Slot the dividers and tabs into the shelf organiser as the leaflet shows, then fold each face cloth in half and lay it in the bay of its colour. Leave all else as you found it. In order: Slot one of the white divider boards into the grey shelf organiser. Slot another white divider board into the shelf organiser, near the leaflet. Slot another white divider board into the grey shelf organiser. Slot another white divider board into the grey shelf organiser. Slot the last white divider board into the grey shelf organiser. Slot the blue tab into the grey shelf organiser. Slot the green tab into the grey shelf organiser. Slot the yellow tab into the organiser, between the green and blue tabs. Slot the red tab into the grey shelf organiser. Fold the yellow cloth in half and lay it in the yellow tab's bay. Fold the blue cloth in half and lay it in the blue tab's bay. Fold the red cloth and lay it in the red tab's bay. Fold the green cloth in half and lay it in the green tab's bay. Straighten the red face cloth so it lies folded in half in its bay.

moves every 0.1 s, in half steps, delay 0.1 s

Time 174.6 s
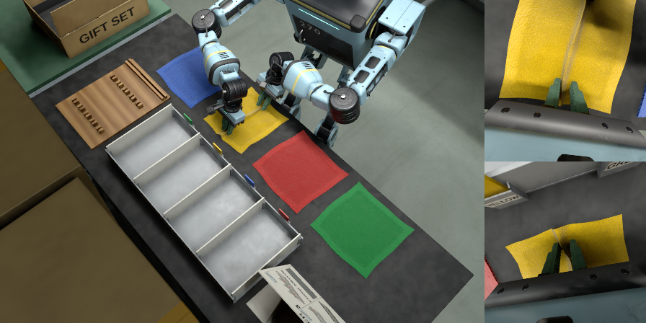C561 R485871494484598487437500578020e470814574 L521871520468591474437500578019e586808475

hold
hold
L500506500
R499508502503500500495 L500506500501500498494
hold
R500508500500500500500 L499508502
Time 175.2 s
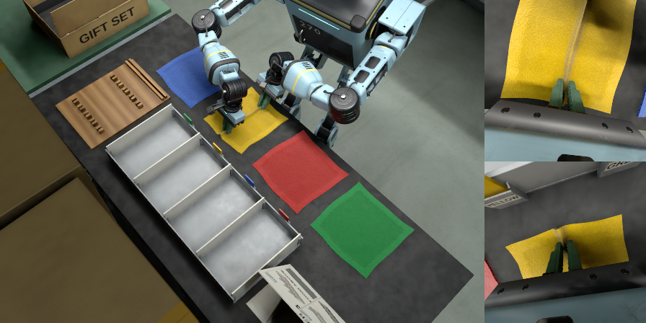C561 R485871494484598487437500578010e470814573 L521871520469591474437500578010e586808475

hold
R499508502500500500497 L499506502502502501497
hold
L499508502
hold
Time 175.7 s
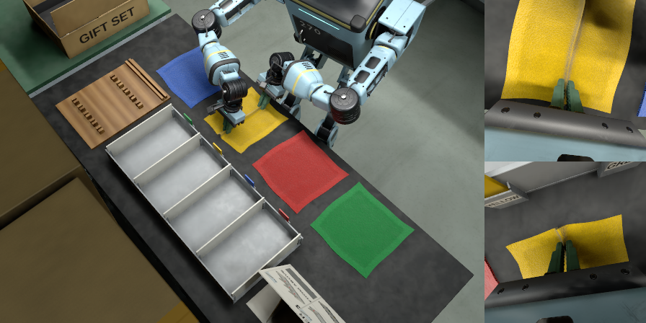C561 R485871494484598487437500578006e470814574 L521871520468591474437500578007e586808475

hold
hold
L499506502
hold
L499508502
hold
hold
L499506502
hold
hold
L499508502
hold
hold
hold
L499506502
hold
L499508502
hold
hold
L499506502
hold
L499508502
hold
hold
L499506502
hold
L499508502
hold
hold
hold
L499506502
hold
hold
L499508502
hold
hold
hold
L499506502
hold
L499508502
hold
hold
hold
L499506502
hold
L499508502
hold
hold
hold
L499506502
hold
L499508502
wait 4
R497506500 L499504502
R497504500 L499502502
R499500502 L499498502
R499494502500500500490 L499494502
R498490499 L500488500
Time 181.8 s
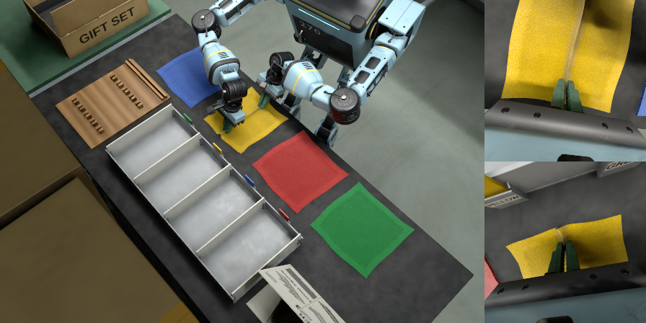C561 R485870494484598487437500578005e470814574 L521870520468591475437500578006e586808475

R498486499 L500484500
R500482500 L500484500
R500482500 L500482500
R500482500 L500482500
R500482500 L500482500
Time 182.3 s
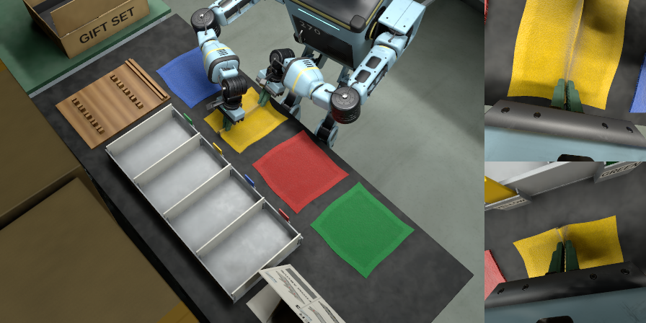C561 R485865494484598487437500578005e469812574 L521865520468591475437500578006e586806475

R500482500 L502484501
R500484500 L502484501
R500486500 L500486500
R497490500 L500490500
R498494499 L500492500
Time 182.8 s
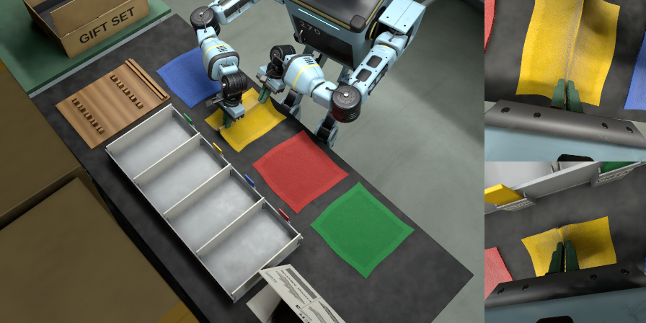C561 R485861494484598487437500578005e469810574 L521861520468591475437500578006e586804474

R500494500 L500494500
hold
hold
hold
R500496500 L500494500
R500488500 L500486500
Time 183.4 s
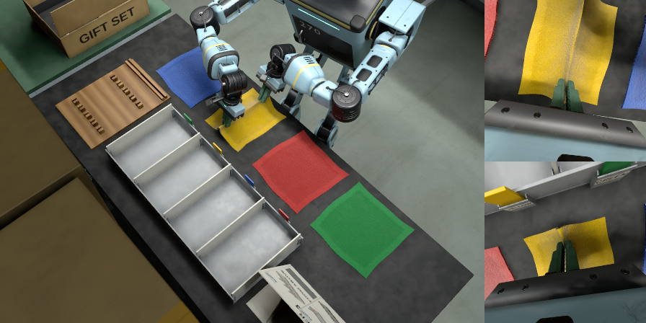C561 R485860494484598487437500578005e469810573 L521860520468591475437500578006e586804474

R500478500 L500478500e497482500
R500474500 L500474500e497478500
R500466500 L502468501
R500460500 L500460500
R500456500 L500454500
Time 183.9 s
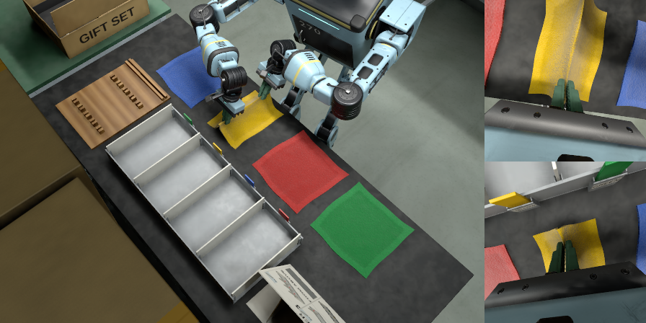C561 R485853494484598487437500578005e468806573 L521853520468591475437500578006e586798474

R498452499 L500452500
R497452500e498468496 L500452500
R496452499 L497452500
R490454500 L490452500
R486454499 L486454499
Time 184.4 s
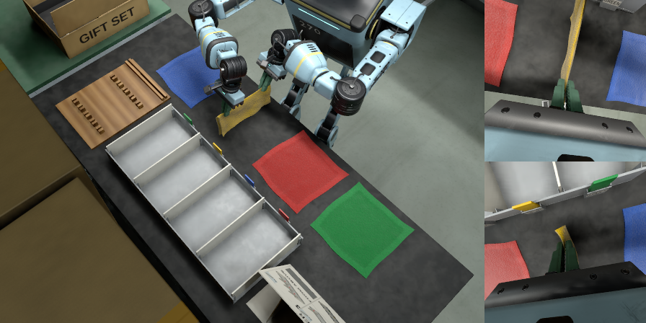C561 R484840494484598487437500578005e468799572 L520840520468591475437499578006e585792474

R480456500 L482456501
R478458498 L479458501498500499500e484472513
R473462499502500501500 L473462502e482472516
R467468500 L469468501e486476514
R463476502 L462476503
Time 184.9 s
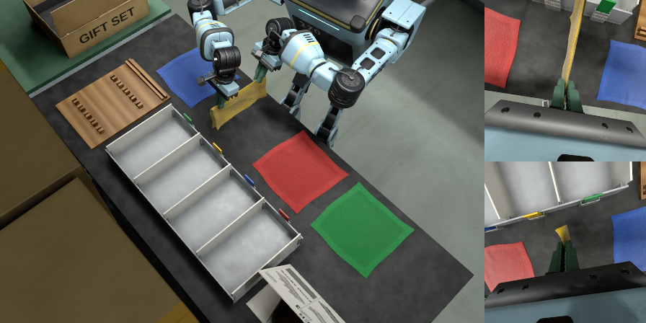C561 R478829494484598487437500578005e467793573 L514829520468591474437500578006e582785477

R458486502 L458486505500498500500
R453490504 L454490507
R451490504500498500500 L449490506
R451492504 L451492507
R451492504 L452494506500498500500
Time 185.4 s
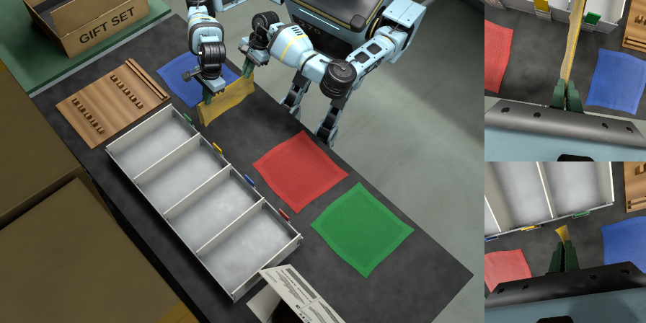C561 R466825495484598487436500577005e465791575 L502825522469591474437500577006e574783485

R453492504 L455494505
R456494504 L457494507
R465494503 L464494507
R470494502 L471496505502500501500
R479496501 L478498503
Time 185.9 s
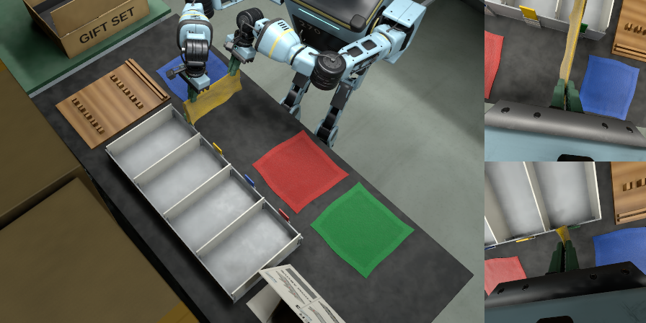C561 R455823496484598487436500577005e465790577 L490823523469592474436500577006e568782492

R484498500 L486498502
R493500499500498500500 L493500502
R497500500
hold
hold
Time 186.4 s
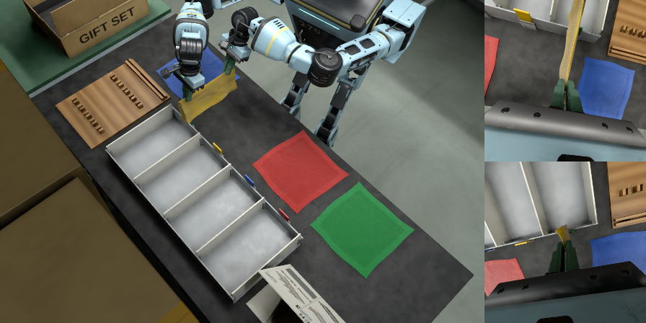C561 R452822497484598487436500577005e465790577 L488823523469592474436500577006e567782494

hold
hold
hold
hold
hold
